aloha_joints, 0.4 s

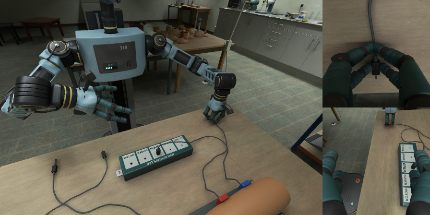R joints 56 40 -34 98 116 -85 47, 460 -71 1031, -15 87 -48, 99 12 -9, 112, tips 19 -66 131, 19 66 131, -19 66 131, -19 -66 131. L joints 38 55 -29 94 63 -105 107, 483 375 816, 0 0 -100, -5 -100 0, 0, tips 19 0 130, 19 -9 132, -19 -13 130, -19 11 131. Torso joints 598. Base. Camera 894 -117 1345, -71 34 -62, 41 91 3
[0.661, 0.965, -0.498, 1.645, 1.107, -1.830, 1.869, 0.00, 0.019, 0.000, 0.130, 0.019, -0.009, 0.132, -0.019, -0.013, 0.130, -0.019, 0.011, 0.131, 0.980, 0.702, -0.596, 1.702, 2.029, -1.484, 0.817, 1.00, 0.019, -0.066, 0.131, 0.019, 0.066, 0.131, -0.019, 0.066, 0.131, -0.019, -0.066, 0.131, 0.598, 0.000, 0.000, 0.000]

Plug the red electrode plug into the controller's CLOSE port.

[0.687, 1.008, -0.505, 1.784, 1.141, -1.792, 1.976, 0.00, 0.019, -0.032, 0.104, 0.019, 0.038, 0.086, -0.019, 0.031, 0.093, -0.019, -0.033, 0.092, 0.981, 0.703, -0.595, 1.704, 2.030, -1.485, 0.820, 1.00, 0.019, -0.066, 0.131, 0.019, 0.066, 0.131, -0.019, 0.066, 0.131, -0.019, -0.066, 0.131, 0.597, 0.000, 0.000, 0.000]
